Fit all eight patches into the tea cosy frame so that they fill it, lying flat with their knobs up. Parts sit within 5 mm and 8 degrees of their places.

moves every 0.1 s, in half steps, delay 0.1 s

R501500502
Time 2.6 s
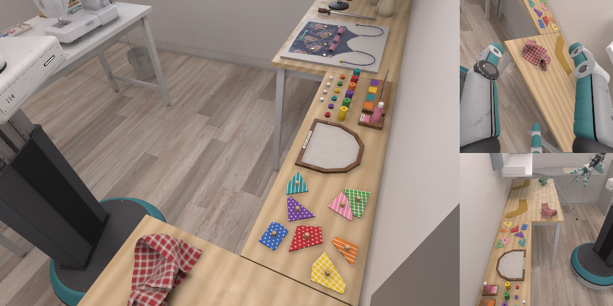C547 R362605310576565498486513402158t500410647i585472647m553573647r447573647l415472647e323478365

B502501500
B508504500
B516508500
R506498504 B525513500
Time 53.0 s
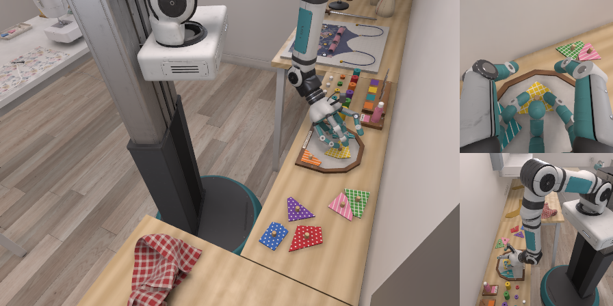C547 R576664407547560435424565505051t500441646i557482647m512517647r513483593l481494646e541525447

R499516498
R499510498
R497504499
hold
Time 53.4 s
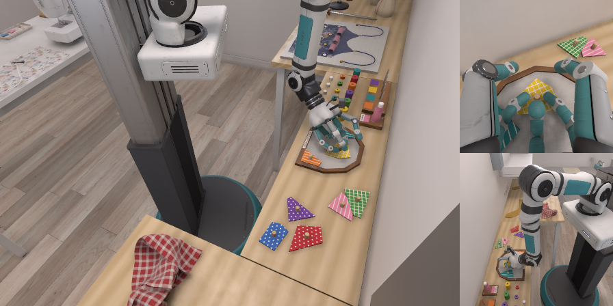C547 R576668407547560435424565505051t500441646i557482647m512517647r513483593l481494646e542529447

hold
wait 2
Rm497495500l506502500
hold
Rm496495500
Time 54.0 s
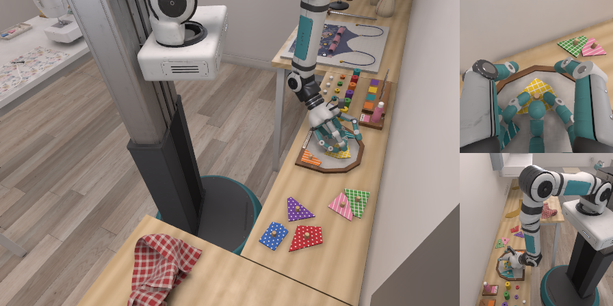C547 R576668407547560435424565505050t500441646i557482647m511515647r513483593l483494647e542529447

Rm496495499l505502500
Rl503501500
Rm498498500
Rm498498499l503501499
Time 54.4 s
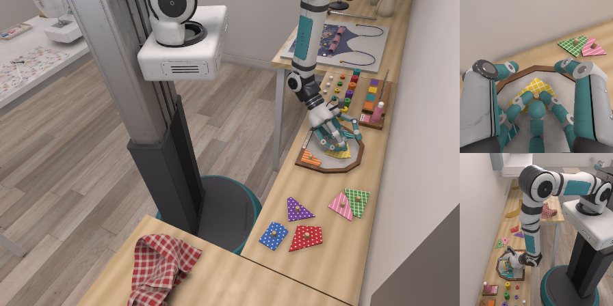C547 R576668407547560435424565505046t500441646i557482647m508511647r513483593l487496647e542529447

Rm497497499l504501499
Rm497496498l505502499
Rm496495498l505503498
Rl506504497
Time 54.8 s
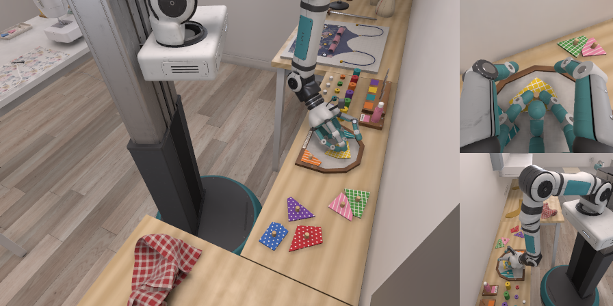C547 R576668407547560435424565505046t500441646i557482647m508510647r513483593l488495648e542529447

Rm495495496l506504496
hold
R499490498
R499482498
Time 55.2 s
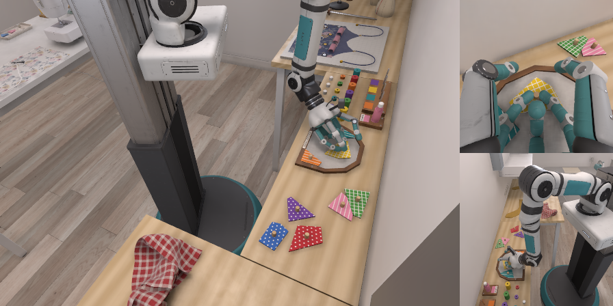C547 R576668407547560435424565505046t500441646i557482647m508510647r513483593l489496647e542529447

R499474498500498500500
R499468498500492500500
R499470498500482500500
R500478500500470500500
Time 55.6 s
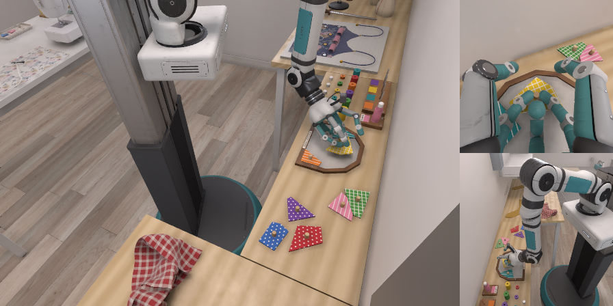C547 R577662407550560437424565501046t500441646i557482647m508510647r513483593l489496647e540524446

R502488499500456500500
R502496499502446499500
R504500498502442499500
R504500500502440499500
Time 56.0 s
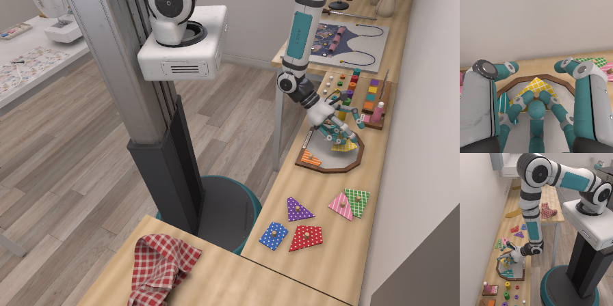C547 R578660408568560458427564475046t500441646i557482647m508510647r513483593l489496647e539521436

R503498501502438499500
R504498500502438499500
R506498499502438499500
R508500498502438499500
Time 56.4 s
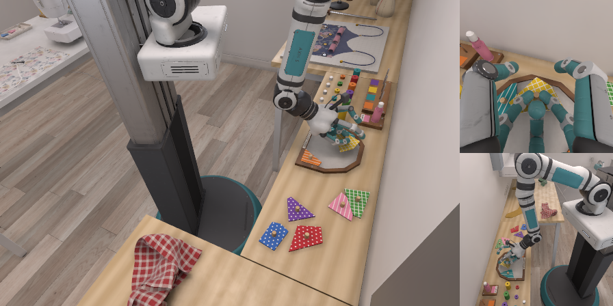C547 R580660409579560492446564446046t500441646i557482647m508510647r513483593l489496647e536521415

R508498498502438499500
R508498498500438500500
R508498498500440500500
R508500498500444500500
